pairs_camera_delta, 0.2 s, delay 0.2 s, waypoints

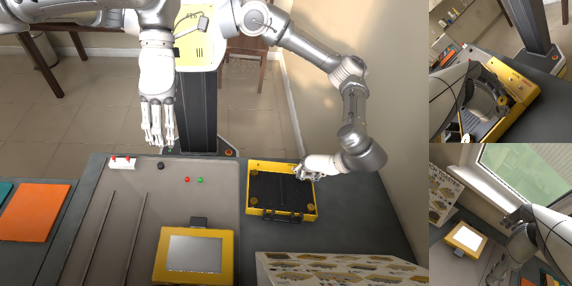R -94 -49 553, 0 64 77, -4 77 -63, 104, tips 9 -10 133, 25 112 135, 7 113 135, -11 113 131. L 327 120 898, 0 64 77, 92 30 -25, 19, tips 16 -33 134, 26 -68 135, 7 -67 136, -11 -45 64. Base. Camera 836, 0 -64 -77

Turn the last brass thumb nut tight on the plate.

R: position x=+0 y=-2 z=+0 rotation rx=-0.1 ry=+0.1 rz=-0.1 | L: position x=+0 y=-6 z=-4 rotation rx=+0.0 ry=-11.1 rz=-13.3 grip=+1 thumb thumb_x=+0 thumb_y=+0 thumb_z=+0 index index_x=+0 index_y=-1 index_z=+0 middle middle_x=+0 middle_y=-1 middle_z=+0 ring ring_x=+0 ring_y=+0 ring_z=+0 | base forward=+0 left=+0 turn_left=+0.0
